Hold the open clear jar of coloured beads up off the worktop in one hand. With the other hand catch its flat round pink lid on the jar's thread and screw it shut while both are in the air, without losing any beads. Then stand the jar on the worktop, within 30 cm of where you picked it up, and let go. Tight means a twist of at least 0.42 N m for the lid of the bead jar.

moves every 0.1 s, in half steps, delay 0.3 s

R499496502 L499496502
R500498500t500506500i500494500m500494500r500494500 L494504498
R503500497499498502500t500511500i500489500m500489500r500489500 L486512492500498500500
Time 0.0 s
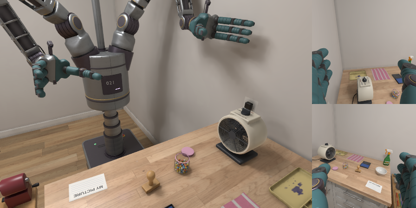C526 R414559426576507436437488424202t500381732i537616735m500616735r463616735e321445473 L576517465535508407406497465202t500620732i537383734m500383734r463383734e515418601

R503502497498496501500t500511500i500489500m500489500r500489500 L484516491502496501500
Rt500509499i500489499m500489499r500489499 L489508495
Rt500507499i500489499m500489499r500489499
Rt500506500i500489500m500489500r500489500
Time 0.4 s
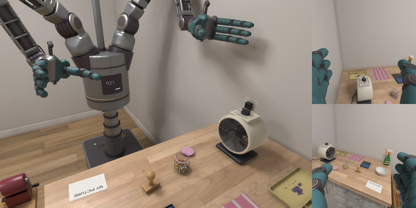C526 R415560426577507436437487423189t500389733i537607735m500607735r463607735e321445472 L574519463535508407407497464202t500620732i537383734m500383734r463383734e516418600

Rt500507500i500488500m500488500r500488500
Rt500508500i500487500m500487500r500487500
Rt500508500i500488500m500488500r500488500
R499496502t500509499i500488500m500488500r500488500 L499494502
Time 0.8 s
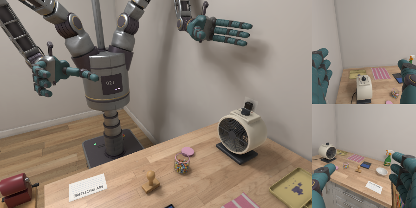C526 R415560425577507437438487423169t500397732i537595734m500595734r463595734e321445472 L573520463536509407407497463202t500620732i537383734m500383734r463383734e516418599

R499494504t500509499i500488500m500488500r500488500 L499492504
Rt500510500i500488500m500488500r500488500
Rt500511500i500488500m500488500r500488500
Rt500512500i500488500m500488500r500488500
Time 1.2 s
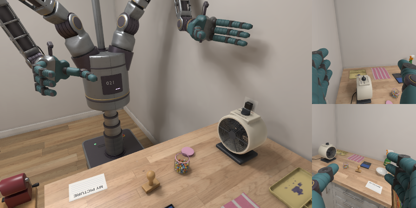C526 R415560425577507437438487423140t500409732i537577734m500577734r463577734e321445472 L573520463536509407407497463202t500620732i537383734m500383734r463383734e516418599

Rt500512500i500488500m500488500r500488500
Rt500512500i500488500m500488500r500488500
Rt500511500i500488500m500488500r500488500
Rt500512500i500488500m500488500r500488500
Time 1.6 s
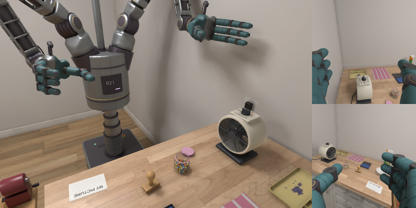C526 R415560426577507437438487423117t500419732i537564734m500564734r463564734e321445472 L573520463536509407407497463202t500620732i537383734m500383734r463383734e516418599

Rt500512500i500488500m500488500r500488500
Rt500512500i500490500m500490500r500490500
Rt500512500i500495500m500495500r500495500 Li500497499r500497499
Rt500512500i500497500m500497500r500497500 Li500485494r500485494
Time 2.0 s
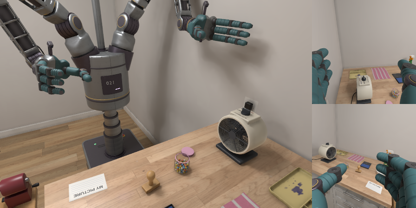C526 R415560426577507437438487423088t500433732i537549735m500549735r463549735e321445472 L573520463536509407407497463202t500620732i537383734m500383734r463383734e516418599

Rt500512500 Li500477489r500477489
Rt500507500i500500501m500500501r500500501 Li500471484r500471484
Rt500502499i500498500m500498500r500498500 Li500471482r500471482
Rt500501499 Li500476483r500476483
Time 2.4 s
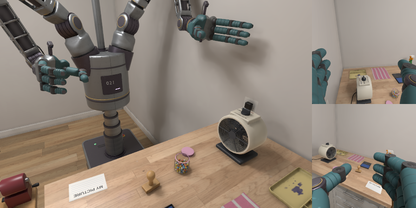C526 R415560426577507437438487423063t500449732i537540734m500540734r463540734e321445472 L573520463536509407407497463202t500620732i537374731m500383734r463374731e516418599

hold
hold
Li500497497r500497497
R503500497499498502500t500505499i500497499m500497499r500497499 L486514492501498498500t500494500i500498498m500506500
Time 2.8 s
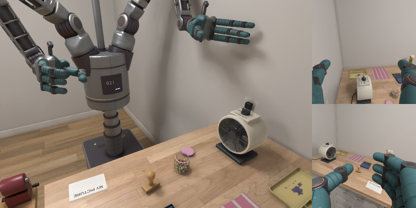C526 R415560426577507437438487423057t500453731i537538735m500538735r463538735e321445472 L573520463536509407407497463202t500620732i537339709m500383734r463339709e516418599

R510506488499492504500t500501501i500501500m500501500r500501500 L460542472502492499500t500489500i500498498m500511500r500498498
R514510479496488507500t500503501 L438568455504488499500t500489500m500512500
R516514473494486507500t500501500i500501500m500501500r500501500 L430578446506486500500t500491500m500511500
R517512476494486507500t500507498i500496499m500496499r500496499 L430578448506486500500t500493500m500511500
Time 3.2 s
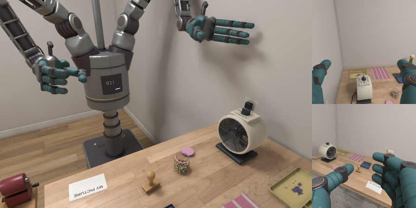C526 R415560425578507438439486422053t500456731i537537734m500537734r463537734e321445472 L572521462537509407407498463200t500616732i537339709m500388735r463339709e516418598

R519512478496484507500t500501500i500500501m500500501r500500501 L431576451506486500500t500494500m500511500
R516510480495486509500t500505500i500498500m500498500r500498500 L432576453504486499500t500494499m500511500
R517510478495486509500t500499501i500502500m500502500r500503500 L433576451504486499500t500493499m500511500
R517510478496488507500i500502500m500502500r500502500 L433578449506486500500t500492500m500511500
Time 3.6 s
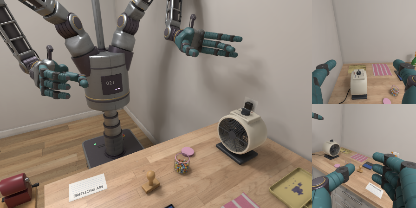C526 R419563420583508445448481417049t500459731i537536734m500536734r463536734e323446471 L559537452546512412411500454172t500604733i537339710m500403735r463339710e521425581

R519512476496486507500 L434576448506488500500t500492500m500504500e481564378
R519512478496486507500 L432574449506488500500t500491500m500505500e474568380
R517510478495488509500 L433574451506488500500t500491500m500504500e468572387
R516510480495488509500 L433576451506486502500t500491500
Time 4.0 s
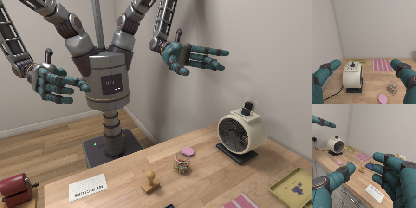C526 R423567416588511454457476413050t500459731i537538734m500538734r463538734e325447469 L546553441555515418416503445150t500596732i537339710m500417735r463339710e521437558

R518510480493488508500 L433576451506486502500t500499500i500497497m500504500
R521510479494486507500 L435576452506488500500t500492501i500501500m500518500r500501500
R521512477496486507500 L435576450506488500500t500499500i500496497m500500499r500497497
R519512476495488509500 L441578452506488500500t500496500m500495500
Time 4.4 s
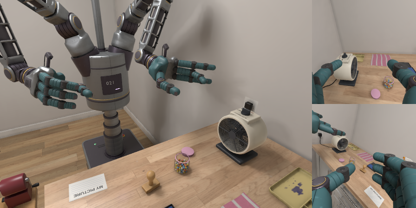C526 R427570411592514463468471410051t500459732i537539734m500539734r463539734e328449467 L533569431562518424422506438137t500586732i537339710m500420735r463339710e515451535

R521510479495488509500 L442578450506488502500i500494494r500494494
R520508481493488508500 L447582451506490502500t500498499i500496497r500494494
R521510479494488507500 L454586451504490501500i500496496r500496496
R521510479496488507500 L462590451504492499500r500496497
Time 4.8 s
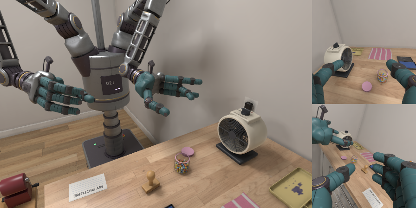C526 R431573406594517472479466408051t500459732i537539734m500539734r463539734e331451464 L521585421570520431429510431132t500583733i537338709m500423735r463341712e505468516

R521512479496486507500 L471592450504494501500i500496496
R520508481494488507500 L480584455504496501500i500496496r500494494
R517506484494490507500 L487570465503498503500r500495496
R513502491496494505500 L490550476503500503500
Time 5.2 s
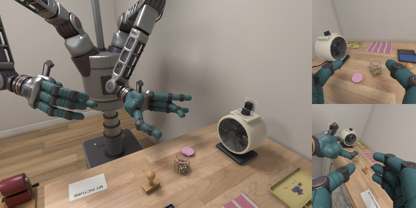C526 R434576402596520479488463408051t500459732i537539734m500539734r463539734e335454461 L513601412575521438435512425131t500581732i537339709m500421735r463343713e494487503

R507500496499496504500 L496530486501502502500
L498514493
L501502496499502502500
hold
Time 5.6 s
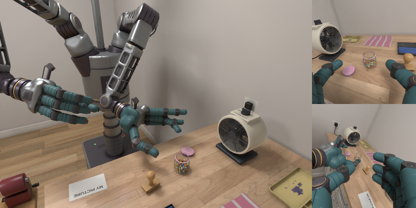C526 R438578398596524487497460409051t500459732i537539734m500539734r463539734e338456459 L509617404578522442438514423131t500581732i537339710m500421735r463336707e487503497

hold
R501498502
hold
hold
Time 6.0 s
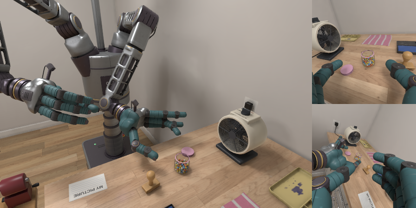C526 R438578398596524487498459409051t500459732i537539734m500539734r463539734e339456459 L508620403578523442438514423131t500581732i537339710m500421735r463336706e486506496

hold
hold
hold
R503496505 L507502498t500495500i500497497m500505500
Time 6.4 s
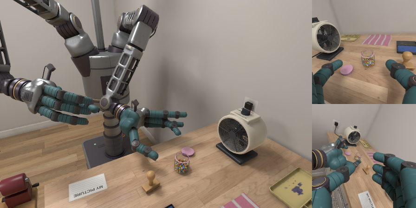C526 R438579398596524487498459409051t500459732i537539734m500539734r463539734e339457458 L509620403578523441438514423131t500581732i537339710m500421735r463336706e486505496

L514510489t500489500m500511500
L524526474t500489500m500512500
L533538459t500492500m500512500
R499496502 L541542453t500495500m500512500
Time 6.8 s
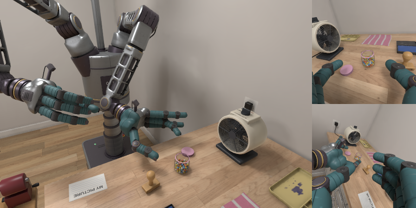C526 R438579398596524487498459409051t500459732i537539734m500539734r463539734e339457458 L509620402578523441438514423127t500579732i537340710m500424735r463336706e486506496

L542538454t500494500m500512500
L540526464t500490500m500505500
L537514473t500488500m500505500
L528506483t500497500i500496496m500506499r500501501
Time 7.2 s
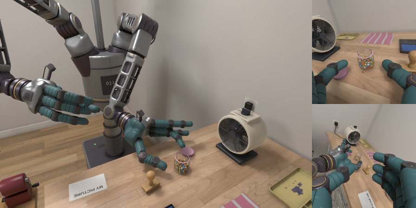C526 R438579398596524487498459409051t500459732i537539734m500539734r463539734e339456459 L516628393579523442439514422101t500569732i537341711m500440735r463336706e485514495

L520500489t500491499i500499499m500520497r500507506
Lt500496500i500495495m500501500r500500499
Lt500497500m500494501r500498498
Li500494494
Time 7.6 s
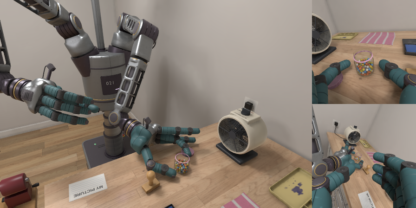C526 R438579398596524487498459409051t500459732i537539734m500539734r463539734e339456459 L522632388578523442438514422086t500560732i537341711m500446735r463336707e486521496

Li500494494
Lm500499500
Li500493494
Lt500498500m500503500
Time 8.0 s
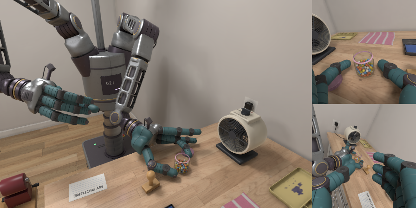C526 R438579398596524487498459409051t500459732i537539734m500539734r463539734e339456459 L523632387578523441438514423081t500556732i537342712m500447735r463336706e487520496

Lt500492500m500508500
Lt500488500m500512500
Lt500488500m500512500
Lt500488500m500512500
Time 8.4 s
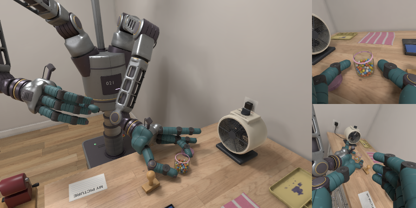C526 R438579398596524487498459409051t500459732i537539734m500539734r463539734e339457459 L523632387578523441438514423079t500556732i537337708m500448735r463336706e487520496

Lt500498500m500504499r500501501
Lt500491497i500504503m500515495r500507506
Lt500482494i500508507m500530489r500510508
Lt500475492i500510508m500537487r500510508
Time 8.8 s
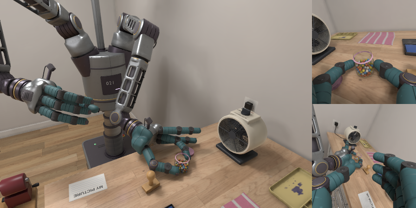C526 R438579398596524487498459409051t500459732i537539734m500539734r463539734e339456459 L523632387578523441438514423056t500544732i537336707m500460735r463336706e487520496

Li500510508r500510508
Lt500475492i500510508m500537487r500510507
Li500510507r500511507
Li500511507r500511507
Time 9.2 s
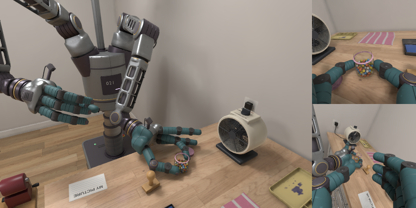C526 R438579398596524487498459409051t500459732i537539734m500539734r463539734e339456459 L523632387578523441438514423052t500542731i537345714m500462733r463346715e487520496

Lr500511506
Li500509505r500511506
Li500509505r500511506
Li500509505r500510505
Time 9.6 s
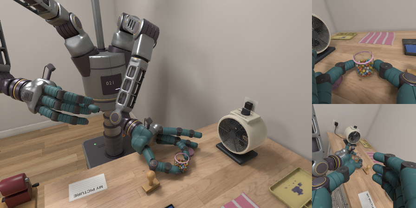C526 R438579398596524487498459409051t500459732i537539734m500539734r463539734e339456459 L523632387578523441438514423051t500542731i537357723m500462733r463358723e487520496

L501496504i500507503r500508504
hold
Li500504502
L501496502i500504502
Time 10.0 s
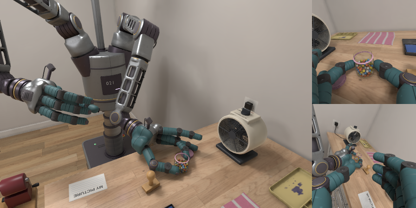C526 R438579398596524487498459409051t500459732i537539734m500539734r463539734e339456459 L523632387578523441438514423051t500542731i537368729m500462733r463373731e487520496

hold
R505496504 L501492504
R513498506 L502484507
R527504508 L503468511
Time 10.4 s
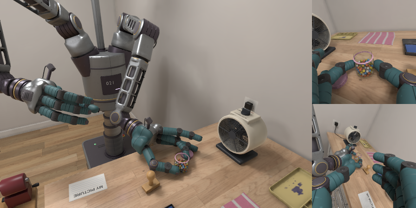C526 R438579398596524487498459409051t500459732i537539734m500539734r463539734e339456459 L523632387578523441438514423051t500542731i537374732m500462733r463376732e487520496

R541510510498498501500 L505450518
R561514512498496501500 L506440531500502500500
R580520513 L512434545500506500500
R596526515499496504500 L517442563500512500500
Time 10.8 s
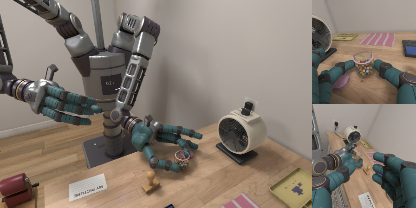C526 R440579398596524487498459409051t500459732i537539734m500539734r463539734e340457458 L523630388577523441437514423051t500542731i537375732m500462733r463376732e488518496

R605528518 L523456578500518500500
R611528518497496503500 L523476586501524498500
R611532520496496505500e569536478 L524488590499526498500
R612532516e573538479 L524494590499528498500
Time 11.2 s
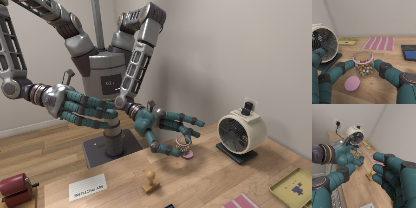C526 R458585400596525491502458409051t500459732i537539734m500539734r463539734e346462454 L525617398573524436432514428051t500542731i537375732m500462733r463376732e495502500

R614532516497498503500e574538482 L524496590499528498500
R611532518497498503500 L524494590499526498500
R610532517496498505500 L523496592498526499500
R610532517498498506500 L522494590498528499500
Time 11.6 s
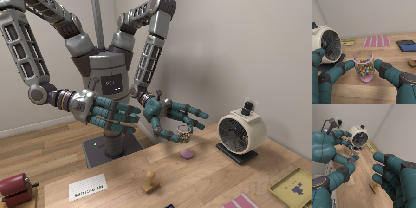C526 R477591403596526494506457410052t500459732i537539734m500539734r463539734e359468450 L528615413561524424421514441051t500542731i537375732m500463733r463376732e507491508

R611532518499498504500 L524496590498528499500
R610538515497498503500 L522496583498526499500
R606546516496498505500 L517498571500522500500
R596558513497498503500 L512496551500516500500
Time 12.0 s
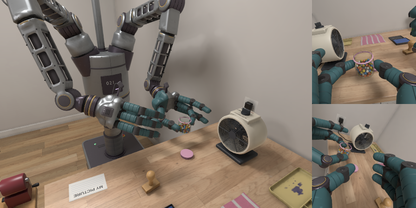C526 R502599407596528497510456411052t500459732i537539734m500539734r463539734e373476447 L532614432542524413409514460051t500542731i537375732m500463733r463376732e518485517

R582572511497498503500 L509496534498510499500
R564580508 L503498518498506499500
R548570508e553574503 L500498508
R530552505e537560502
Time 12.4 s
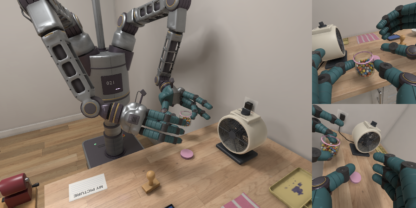C526 R521608410595530500514455412052t500459732i537539734m500539734r463539734e387488446 L535614444530524408405514472051t500542731i537375732m500463733r463376732e527483526

R518532503
R506516500
R499504502
R498498501
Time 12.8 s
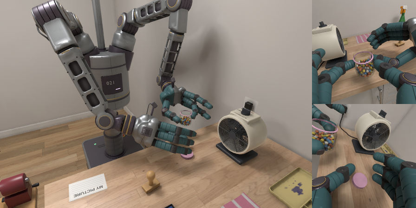C526 R533624411595530501516455412052t500459732i537539734m500539734r463539734e397502446 L535614446528523407404513475051t500542731i537375732m500463733r463376732e528483527

L499496502
hold
hold
hold
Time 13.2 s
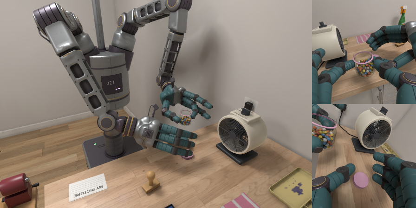C526 R534626411595531500515455412052t500459732i537539734m500539734r463539734e398505446 L535614446528523407404514475051t500542731i537375732m500463733r463376732e528484527

R496496501
R494494498 L496496499
hold
hold
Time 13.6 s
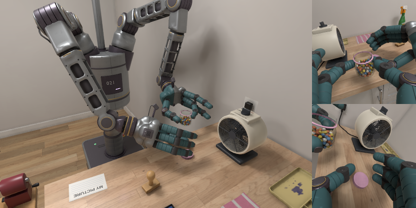C526 R534626411595531500515455412052t500459732i537539734m500539734r463539734e398505446 L535614446528523407404513475051t500542731i537375732m500463733r463376732e529484527

hold
R500496500
R501498496
R500500494
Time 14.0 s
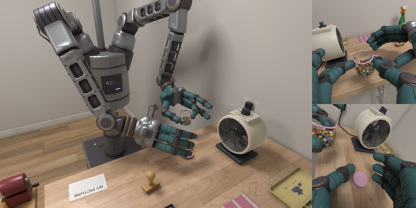C526 R533625411595531500515455412052t500459732i537539734m500539734r463539734e398504446 L535614446528523407404514475051t500542731i537375732m500463733r463376732e528484527

R500504494
R500504494
hold
hold
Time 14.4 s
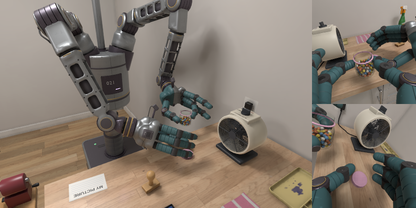C526 R534626410595531500515455412052t500459732i537539734m500539734r463539734e398505446 L535614446528523407404514475051t500542731i537375732m500463733r463376732e528484527

R498496501
hold
L498496501
hold
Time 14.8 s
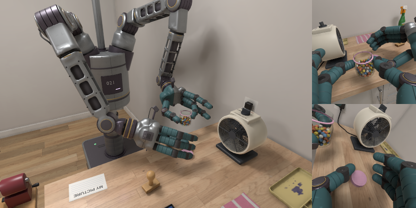C526 R534627409595531500515455412052t500459732i537539734m500539734r463539734e399507446 L535614446528523407404514475051t500542731i537375732m500463733r463376732e528484527

R499500502
R499504502
R499508502
R498508499
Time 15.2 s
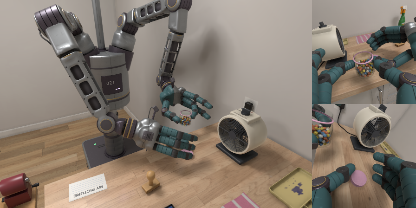C526 R534627409595531500515455412052t500459732i537539734m500539734r463539734e399507446 L535614446528523407404514475051t500542731i537375732m500463733r463376732e528484527

R498508499
R498508501
R497508503
R498508501
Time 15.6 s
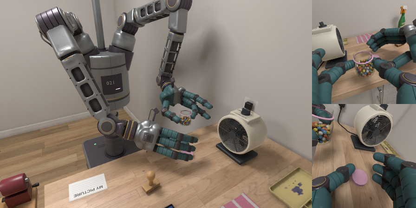C526 R534629409595531500515455412052t500459732i537539734m500539734r463539734e399509446 L535614446528523407404514475051t500542731i537375732m500463733r463376732e528484527

R498508501
R498508501
R498508501
R498496501500500500500
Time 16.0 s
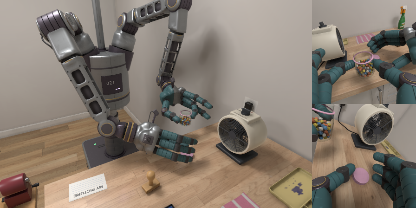C526 R534631409595531500515455412052t500459732i537539734m500539734r463539734e399511446 L535614446528523407404514475051t500542731i537375732m500463733r463376732e528484527

hold
Rt500498501
hold
hold
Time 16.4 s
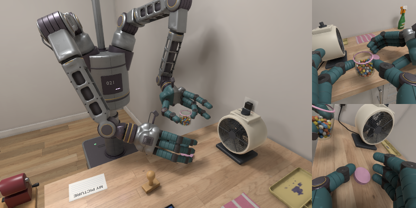C526 R534632409595531500515456412051t500460731i537539734m500539734r463539734e399512446 L535614446528523407404514475051t500542731i537375732m500463733r463376732e528484527

R499496502
Rr500492500
Rr500493501
Rr500492501
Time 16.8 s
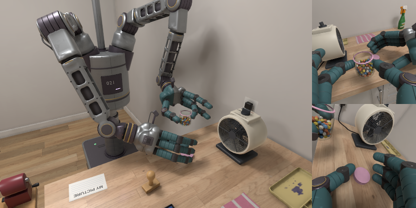C526 R534632409595531500515455412051t500459732i537539734m500539734r463539734e399512446 L535614446528523407404514475051t500542731i537375732m500463733r463376732e528484527

Rr500491500
Rr500490499
Rr500489498
hold
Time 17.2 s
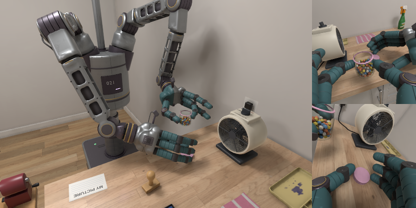C526 R534632409595531500515455412052t500459732i537539734m500539734r463532735e399512446 L535614446528523407404514475051t500542731i537375732m500463733r463376732e528484527

Rt500501500
Rr500493498
hold
hold
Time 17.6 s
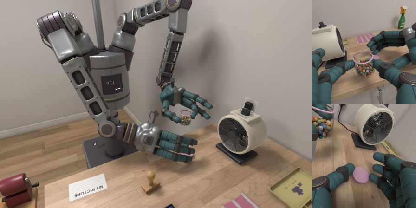C526 R534632409595531500515455412054t500457732i537539734m500539734r463527736e399512446 L535614446528523407404514475051t500542731i537375732m500463733r463376732e528484527

R498490501
R498480501
R499458504
R500438508500498500500
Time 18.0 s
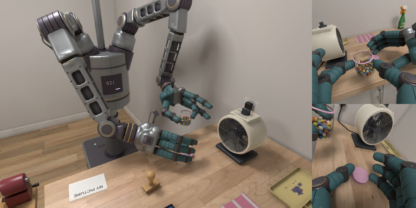C526 R534632409595531500515455412054t500457733i537539734m500539734r463527736e399512446 L535614446528523407404514475051t500542731i537375732m500463733r463376732e528484527

R500414515500494500500
R499398518500490500500
R500390521500488500500
R500390523500486500500e503418520
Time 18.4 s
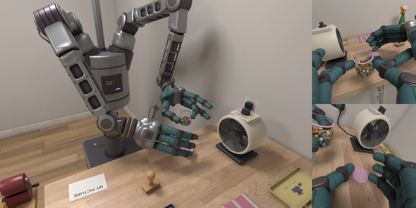C526 R534623409595531500515455412054t500456733i537539734m500539734r463526735e398506446 L535614446528523407404514475051t500542731i537375732m500463733r463376732e528484527

R500392527500486500500e507424521
R500394535500486500500e502428521
R500410556501486498500e498438520
R499434577501486498500
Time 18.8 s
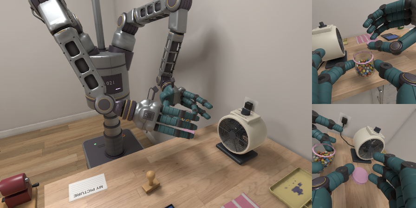C526 R534603413595531506521455413054t500456733i537539734m500539734r463526735e396488449 L535614446528523407404514475051t500542731i537375732m500463733r463376732e528484527

R499474596501486498500
R501502598501488498500
R499520589501490498500
R498518570501492498500
